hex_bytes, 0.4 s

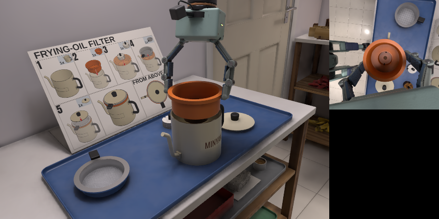R 53 235 561, -13 96 -26, -89 0 45, 126. Camera 1221, -3 43 90, 100 8 0

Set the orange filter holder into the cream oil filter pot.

78A7FF9A78097E57FE278
